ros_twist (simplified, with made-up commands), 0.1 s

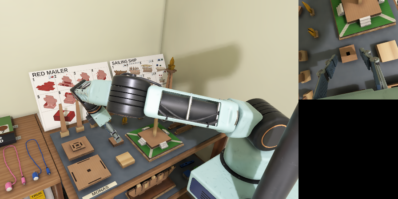R 542 178 67, -1 -45 -90, -100 1 1, 71. Base. Camera -141 525 674, 69 -55 -48, -59 -81 8

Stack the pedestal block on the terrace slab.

twist: {linear: {x: 0.000, y: 0.000, z: 0.000}, angular: {x: 0.00, y: 0.00, z: 0.00}}
gripper: {position: 0.071}
cmd_vel: {linear: {x: 0.000, y: 0.000}, angular: {z: 0.00}}
